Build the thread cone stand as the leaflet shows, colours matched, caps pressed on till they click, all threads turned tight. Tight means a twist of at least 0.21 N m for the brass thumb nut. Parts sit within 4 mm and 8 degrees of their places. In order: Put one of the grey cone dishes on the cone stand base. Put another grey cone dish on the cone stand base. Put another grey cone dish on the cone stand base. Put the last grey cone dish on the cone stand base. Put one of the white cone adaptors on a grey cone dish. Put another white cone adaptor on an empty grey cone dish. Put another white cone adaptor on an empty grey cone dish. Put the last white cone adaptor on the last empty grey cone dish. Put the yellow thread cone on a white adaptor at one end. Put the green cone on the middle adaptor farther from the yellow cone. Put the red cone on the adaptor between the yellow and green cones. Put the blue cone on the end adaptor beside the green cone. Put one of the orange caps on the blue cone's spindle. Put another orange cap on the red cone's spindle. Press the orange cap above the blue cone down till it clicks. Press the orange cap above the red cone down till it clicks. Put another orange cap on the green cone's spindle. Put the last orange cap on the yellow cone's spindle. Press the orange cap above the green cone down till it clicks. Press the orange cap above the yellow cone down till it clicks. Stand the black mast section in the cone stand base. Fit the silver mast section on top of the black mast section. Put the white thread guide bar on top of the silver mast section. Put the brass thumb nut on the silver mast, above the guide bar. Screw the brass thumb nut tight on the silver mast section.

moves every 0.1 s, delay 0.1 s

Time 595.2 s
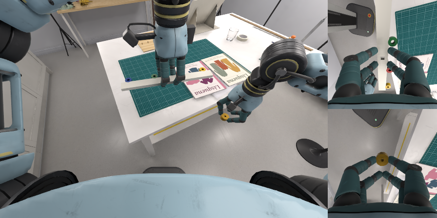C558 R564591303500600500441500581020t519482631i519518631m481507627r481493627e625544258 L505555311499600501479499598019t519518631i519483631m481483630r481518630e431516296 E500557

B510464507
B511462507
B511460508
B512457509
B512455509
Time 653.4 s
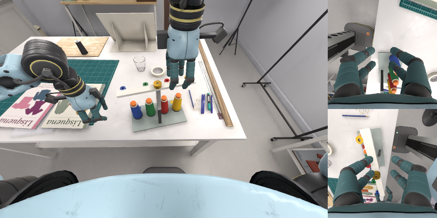C558 R515556311499600500510500401038t519473631i519527631m481527631r481473631e582500280 L440591303500600500478500598032t519524631i519476631m481476631r481524631e378545259 E500557

R581500484e566523465
R581501484e562528462
R580506484
R577514485
R564534487
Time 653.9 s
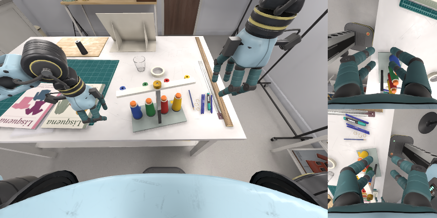C558 R549557306499600500510500401038t519473631i519527631m481527631r481473631e610511265 L440591303500600500478500598032t519524631i519476631m481476631r481524631e378546259 E500557

R549552490500500498500
R528568494
R513573496
R503565498
R500550498
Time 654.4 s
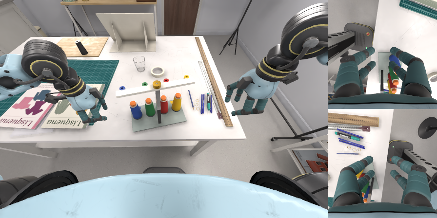C558 R564581303500600500510500401038t519473631i519527631m481527631r481473631e624531256 L440591303500600500478500598032t519524631i519476631m481476631r481524631e378545259 E500557

R500530498
hold
hold
hold
R500500499
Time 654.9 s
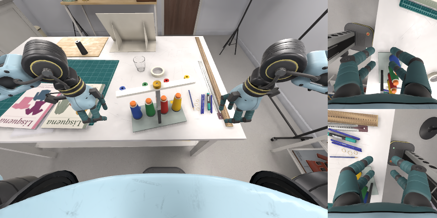C558 R565591303500600500510500401038t519473631i519527631m481527631r481473631e625536256 L440591303500600500478500598032t519524631i519476631m481476631r481524631e378545259 E500557

hold
hold
hold
R499500499
hold
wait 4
